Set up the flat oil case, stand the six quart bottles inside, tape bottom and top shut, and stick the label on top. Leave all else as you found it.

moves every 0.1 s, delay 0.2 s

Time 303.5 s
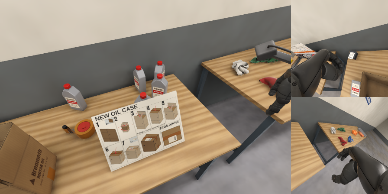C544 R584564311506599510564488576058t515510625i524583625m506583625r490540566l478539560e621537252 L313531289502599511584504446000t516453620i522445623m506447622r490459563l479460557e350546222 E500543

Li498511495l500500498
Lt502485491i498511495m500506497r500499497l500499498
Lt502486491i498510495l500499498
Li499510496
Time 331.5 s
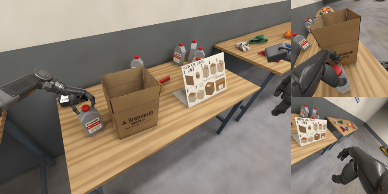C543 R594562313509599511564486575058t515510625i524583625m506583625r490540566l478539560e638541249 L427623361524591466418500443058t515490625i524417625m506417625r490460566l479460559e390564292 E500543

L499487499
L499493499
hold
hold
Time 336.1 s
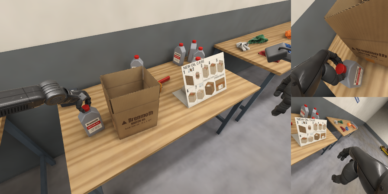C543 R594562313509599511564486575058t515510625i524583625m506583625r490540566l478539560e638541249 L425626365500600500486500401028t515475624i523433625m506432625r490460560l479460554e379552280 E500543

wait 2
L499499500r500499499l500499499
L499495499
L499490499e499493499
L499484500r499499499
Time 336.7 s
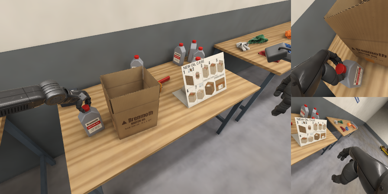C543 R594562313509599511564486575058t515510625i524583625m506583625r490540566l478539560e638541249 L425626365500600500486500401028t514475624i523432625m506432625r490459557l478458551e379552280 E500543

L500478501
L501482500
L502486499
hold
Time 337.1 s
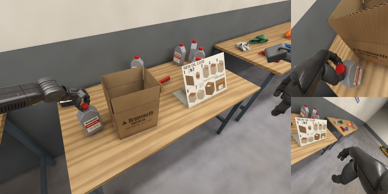C543 R594562313509599511564486575058t515510625i524583625m506583625r490540566l478539560e638541248 L425622365500600500486500401028t514475624i523433625m506433625r490458556l478458551e379550279 E500543

hold
hold
L500496499
L500495499
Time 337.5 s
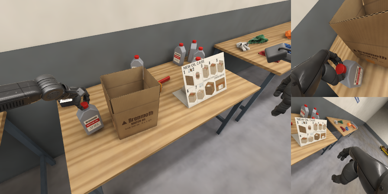C543 R594562313509599511564486575058t515510625i524583625m506583625r490540566l478539560e638541248 L425620365500600500487500401028t514475624i523433625m506433625r490458556l478458551e378549279 E500543

L500491499
L501485499
L502475499
L503465499500501500500
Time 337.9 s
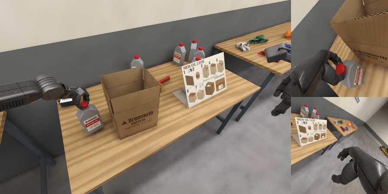C543 R594563313509599511564486575058t515510625i524583625m506583625r490540566l478539560e638541248 L425619365500600500487500401028t514475624i523433625m506433625r490458556l478458551e378549279 E500543

L503452500500502500500
L504443500500503500500e500480497
L504436501500503500500t504457480r500499499e500478496
L505434501500503500500e503479500
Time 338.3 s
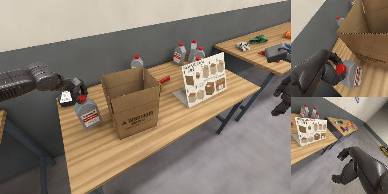C543 R594562313509599511564486575058t515510625i524583625m506583625r490540566l478539560e638541248 L426607365500600500485500401028t514475624i523433625m506433625r490458556l478458551e378546277 E500543

L505432501500503500500e504477500
L506433501500504500500
L506432501500504500500
L506433501500504500500
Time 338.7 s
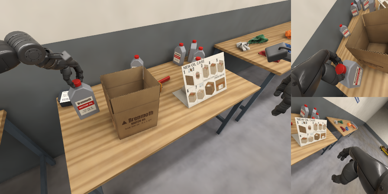C543 R594562313509599511564486575058t515510625i524583625m506583625r490540566l478539560e638541249 L428583366500600500481500402028t513475624i523433625m506433625r490457556l478458551e378537277 E500543

L505432501500503500500e511476505
L506434501500503500500e514474507
L509436502500503500500e517474509
L514443503500503500500e520476512
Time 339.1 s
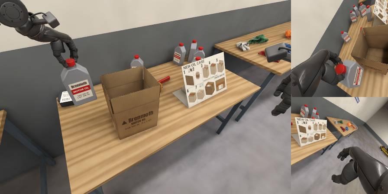C543 R594562313509599511564486575058t515510625i524583625m506583625r490540566l478539560e638541248 L430559367500600500476500403028t513475624i523433625m506433625r490457556l478458551e382529279 E500543

L522452507500504500500e525477516
L531463511500504500500e528481518
L542476516500503500500e533484522
L551486518501503500500e536487525
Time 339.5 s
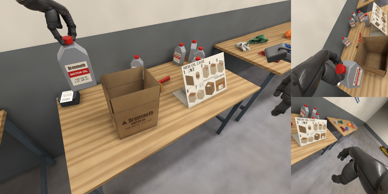C543 R594562313509599511564486575058t515510625i524583625m506583625r490540566l478539560e638541249 L436539370500600499472500404028t513475624i523433625m506432625r490457556l478458551e389520283 E500543

L557493519501503500500e540490526
L559495519501503500500e543492526
L560496518500503500500e547493523
L560496516500503500500e550495522
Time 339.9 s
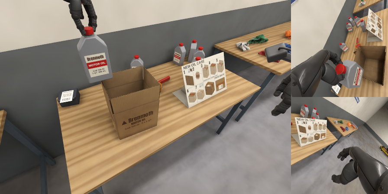C543 R594562313509599511564486575058t515510625i524583625m506583625r490540566l478539560e638541248 L455535377500600500468500405028t513475624i523433625m506432625r490457556l478458551e402515292 E500543

L558496514501503500500e550496519
L556497512501503500500t507457480e551499517
L549500510501503500500e546500513
L541504508e540503510
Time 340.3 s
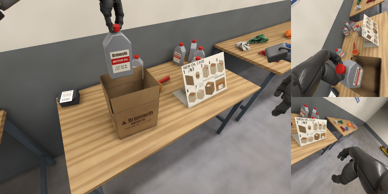C543 R594562313509599511564486575058t515510625i524583625m506583625r490540566l478539560e638541248 L477535383500600500464500407028t513475624i523433625m506432625r490457556l478458551e421513301 E500543

L527509505501502500500e524504506
L517515502e512507505
L507523500e499510505
L503528499e494512505
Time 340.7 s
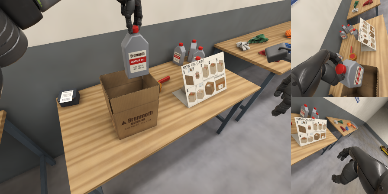C543 R594563313509599511564486575058t515510625i524583625m506583625r490540566l478539560e637541248 L492539387500600500461500408028t513475624i523433625m506433625r490457556l478458551e435514305 E500543

L500532499e490514504
L500533499e491514504
L500529499e493512504
L500522498e495510503
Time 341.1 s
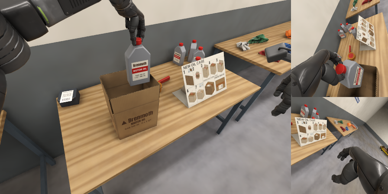C543 R594562313509599511564486575058t515510625i524583625m506583625r490540566l478539560e638541248 L494551387500600500461500408028t513475624i523433625m506433625r490457556l478458551e433518307 E500543

L499514498e497507502
L499507498e499504501
L499501498e501501501
Le502500501
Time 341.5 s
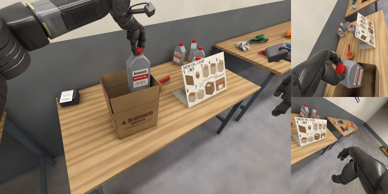C543 R594562312509599511564486575058t515510625i524583625m506583625r490540566l478539560e637541248 L494560387500600500461500408028t513475624i523433625m506433625r490457556l478458551e430522308 E500543

hold
hold
hold
hold
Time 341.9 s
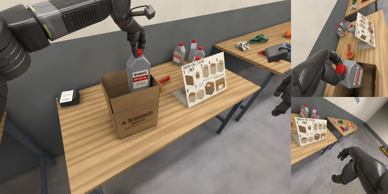C543 R594562313509599511564486575058t515510625i524583625m506583625r490540566l478539560e637541248 L494561387500600500461500408028t513475624i523433625m506433625r490457556l478458551e430523308 E500543

L499495498
L498495497
hold
hold
hold
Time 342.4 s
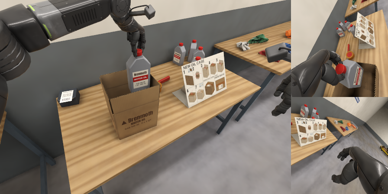C543 R594562313509599511564486575058t515510625i524583625m506583625r490540566l478539560e637541248 L494561387500600500461500408028t513475624i523433625m506433625r490457556l478458551e430523308 E500543

L499498499500499500500
L500501499
L500508499500498500500
L500513499500497499500
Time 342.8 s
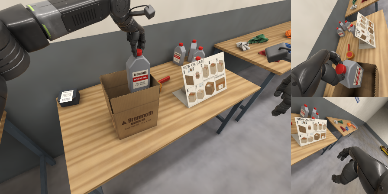C543 R594562313509599511564486575058t515510625i524583625m506583625r490540566l478539560e637541248 L494561387500600500461500408028t513475624i523433625m506433625r490457556l478458551e430523308 E500543

L499519499
L499521499e498508502
L498520499e499508503
L499518498e499507502
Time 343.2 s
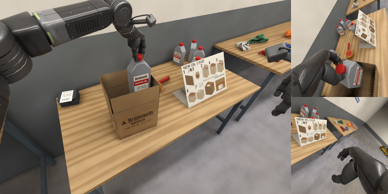C543 R594562313509599511564486575058t515510625i524583625m506583625r490540566l478539560e637541248 L495568387501600500464500407028t513475624i523433625m506433625r490457556l478458551e429525309 E500543

L499516498e499507502
L499517498e500506502
L499522498
L499532498
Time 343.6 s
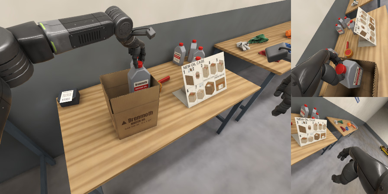C543 R594562313509599511564486575058t515510625i524583625m506583625r490540566l478539560e637541248 L495577387501600500464500407028t513475624i523433625m506433625r490457556l478458551e428528310 E500543

L499543498
L499550499
L499555499e502526505
L499555498e504527505
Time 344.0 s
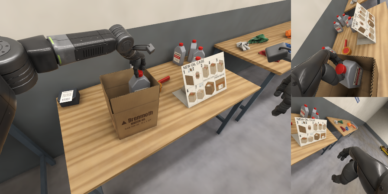C543 R594562313509599511564486575058t515510625i524583625m506583625r490540566l478539560e637541248 L495591387501600500464500407028t513475624i523433625m506433625r490457556l478458551e427534311 E500543

L500551498e506524504
L499546498e507524504
L499535499e506519502
L499524499e506514502
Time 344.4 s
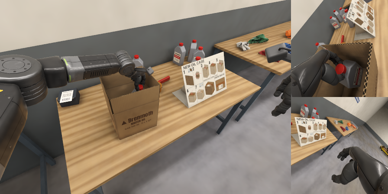C543 R594563312509599511564486575058t515510625i524583625m506583625r490540566l478539560e638541248 L495613387501600500464500407028t513475624i523433625m506433625r490457556l478458551e428544312 E500543

L499513499
L499506498
L499501498
hold
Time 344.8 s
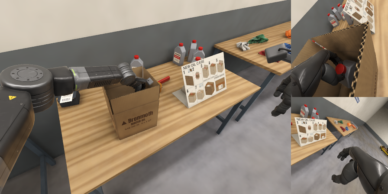C543 R594563313509599511564486575058t515510625i524583625m506583625r490540566l478539560e637541248 L495624388501600500464500407028t513475624i523433625m506433625r490457556l478458551e430551313 E500543

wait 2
L499500498t503477493i499513496m500512495
Lt501500500i500501500m500501500
Lt500501500i500499500m500499500
Lt500501500i499498500m500498500
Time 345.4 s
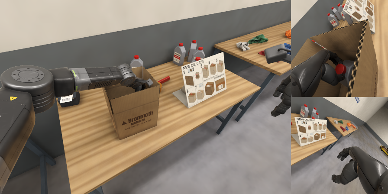C543 R594563313509599511564486575058t515510625i524583625m506583625r490540566l478539560e637541248 L495624388501600500464501407029t513476624i524433625m506432625r490457556l478458551e430551313 E500543

L499500499t500501500i499498500m500498500
Lt500502500i500498500m500498500
Lt501507500i500492500m500492500r500501504l501502502
Li501491500m501490500l500501503
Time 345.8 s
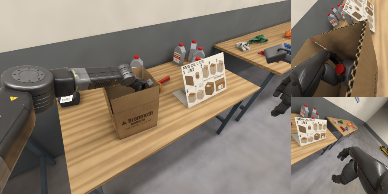C543 R594563313509599511564486575058t515510625i524583625m506583625r490540566l478539560e637541248 L495624388501600500464500407034t513478624i523430626m506429625r490457556l478458551e430552314 E500543

Lt501504500i500495500m501494500r500502507l500502506
Lm501500500r500501504l500501504
Lt501500500i500501500m500502500
Lr500500502l501500502
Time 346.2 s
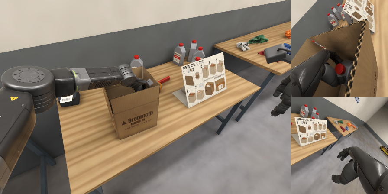C543 R594563313509599511564486575058t515510625i524583625m506583625r490540566l478539560e637541249 L495625388501600500464500407048t514484624i523422626m506421626r490459562l478460556e430552314 E500543

Lt500499500
Lr500500502
Lr500500502l500500502
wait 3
L499499500
hold
hold
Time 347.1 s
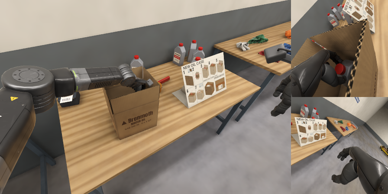C543 R594563313509599511564486575058t515510625i524583625m506583625r490540566l478539560e637541249 L495625388501600500464500407047t515484624i523423626m506422626r490459566l478461560e430552314 E500543

hold
L499493499t500503500i500497500m500497500
L499485498t500506500i500494500m500494500
L499471499
L498459498
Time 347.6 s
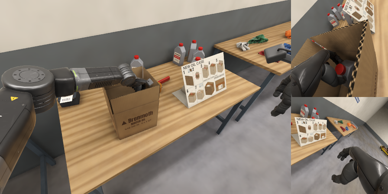C543 R594563313509599511564486575058t515510625i524583625m506583625r490540566l478539560e637541248 L495624388501600500464500407049t515485624i523421626m506421626r490459566l478461560e430552314 E500543

L497447499
L497441498e496469497
L497438498e497467495
L496438497
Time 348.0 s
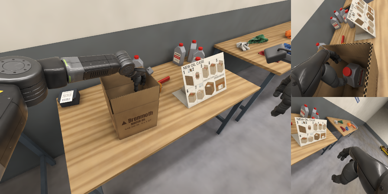C543 R594563313509599511564486575058t515510625i524583625m506583625r490540566l478539560e637541248 L494608388501600500464501407058t515489624i523417626m506417626r490459566l478461560e428545313 E500543

L489446496499498500500
L479455496499496500500
L464471494499493499500
L451483493500491499500e465488484
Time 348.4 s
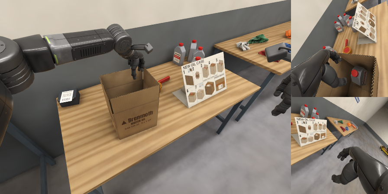C543 R594562313509599511564486575058t515510625i524583625m506583625r490540566l478539560e637541249 L492586387501600500465500406058t515489624i523417626m506416626r490459566l478461560e425533311 E500543

L441493490500489498500e458492481
L438495489500488498500e458495479
L439497487499488498500e459498477
L441498486499489499500e462500476
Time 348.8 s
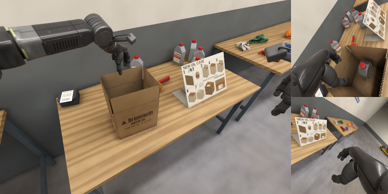C543 R594562313509599511564486575058t515510625i524583625m506583625r490540566l478539560e637541249 L474580385502600500477501403058t515489624i523417626m506416626r490459566l478461560e413528305 E500543

L441497485499489499500e462501473
L441497484500488498500e463502471
L441498482500488498500e465503470
L442498481500488498500e467503468
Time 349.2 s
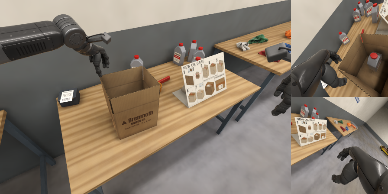C543 R594562313509599511564486575058t515510625i524583625m506583625r490540566l478539560e638541249 L452579380505600500492500400058t515489624i523417626m506416626r490459566l478461560e398528296 E500543

L442497480499488499500
L443497479500488499500
L444498478500489499500
L444498477500489498500
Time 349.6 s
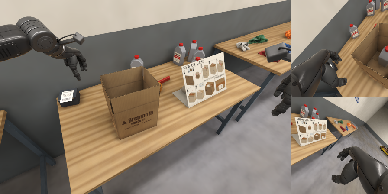C543 R594562313509599511564486575058t515510625i524583625m506583625r490540566l478539560e638541249 L430578373507600501508500400058t515489624i523417626m506416626r490459566l478461560e385530284 E500543

L443497475500488498500
L443497473500488498500
L444497472500488499500e481512461
L445497471500488499500e484512462
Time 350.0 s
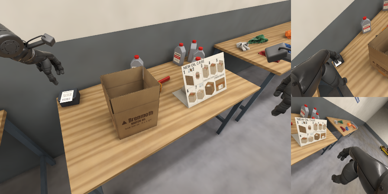C543 R594562313509599511564486575058t515510625i524583625m506583625r490540566l478539560e638541249 L408578364509600503524501403058t515489624i523417626m506416626r490459566l478461560e375534270 E500543

L447498471500488499500e486514462
L447498470500488499500e488517464
L448498471500488499500
L451497472500489499500
